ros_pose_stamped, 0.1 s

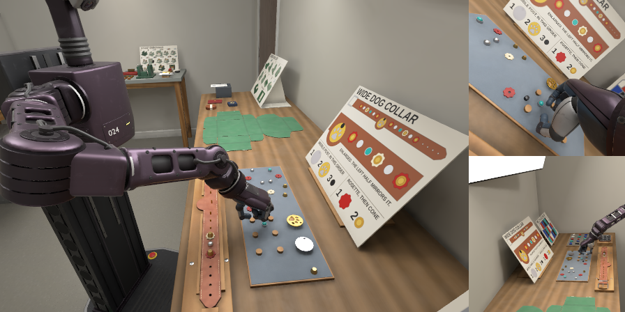R 548 -103 918, -1 0 -100, 92 39 -1, 8, tips 14 25 90, 15 54 91, 5 36 62, -8 34 54, -18 33 49. Camera 642 -545 1339, -26 84 -48, 96 28 -4
pose: {position: {x: 0.5484, y: -0.1029, z: 0.9177}, orientation: {x: -0.553, y: -0.833, z: 0.001, w: 0.005}}
gripper: {position: 0.0079}
thumb: {thumb_x: 0.0142, thumb_y: 0.0246, thumb_z: 0.0905}
index: {index_x: 0.0147, index_y: 0.0539, index_z: 0.0914}
middle: {middle_x: 0.0048, middle_y: 0.0364, middle_z: 0.0622}
ring: {ring_x: -0.0080, ring_y: 0.0339, ring_z: 0.0542}
little: {little_x: -0.0178, little_y: 0.0330, little_z: 0.0493}

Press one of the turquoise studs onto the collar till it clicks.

pose: {position: {x: 0.5663, y: -0.0904, z: 0.9054}, orientation: {x: -0.563, y: -0.826, z: 0.000, w: 0.001}}
thumb: {thumb_x: 0.0142, thumb_y: 0.0251, thumb_z: 0.0912}
index: {index_x: 0.0146, index_y: 0.0537, index_z: 0.0913}
middle: {middle_x: 0.0047, middle_y: 0.0365, middle_z: 0.0624}
ring: {ring_x: -0.0080, ring_y: 0.0340, ring_z: 0.0560}
little: {little_x: -0.0175, little_y: 0.0329, little_z: 0.0492}
